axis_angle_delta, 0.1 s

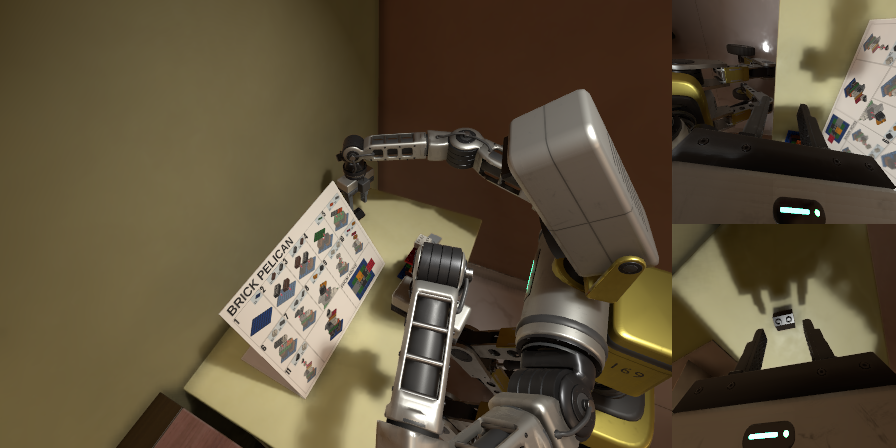R 604 -217 56, -1 0 -100, -30 -95 0, 51. L 251 199 241, 0 0 -100, 99 -11 0, 39. Base. Camera 205 496 851, 38 -56 -73, -87 -49 -8

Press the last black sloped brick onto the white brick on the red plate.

right position: 0.0 0.1 -0.4; rotation: -0.28 -0.47 -0.84 0.3
left position: 0.0 0.0 0.0
